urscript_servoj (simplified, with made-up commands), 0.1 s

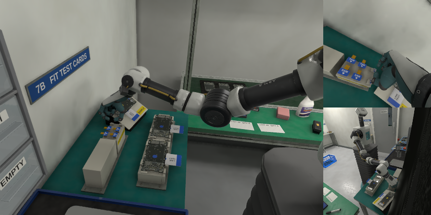R joints 43 20 59 27 -68 -6, 636 -386 83, -1 14 -99, 100 -5 -1, 8, tips 18 31 106, 18 63 108, 6 43 74, -10 40 66, -22 39 60. Torso joints 418. Base. Camera 342 310 594, 11 -85 -51, -99 -16 4
servoj([0.7475, 0.3536, 1.0275, 0.4694, -1.1791, -0.1083])
rq_move(235)
set_thumb([0.018, 0.031, 0.106])
set_index([0.018, 0.063, 0.108])
set_middle([0.006, 0.043, 0.074])
set_ring([-0.010, 0.040, 0.066])
set_little([-0.022, 0.039, 0.060])
set_torso([0.418])
set_base([0.000, 0.000, 0.0000])

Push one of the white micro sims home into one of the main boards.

servoj([0.7499, 0.3529, 1.0216, 0.4687, -1.1762, -0.1099])
set_thumb([0.018, 0.030, 0.106])
set_index([0.017, 0.063, 0.108])
set_middle([0.006, 0.043, 0.075])
set_ring([-0.010, 0.040, 0.067])
set_little([-0.021, 0.039, 0.060])
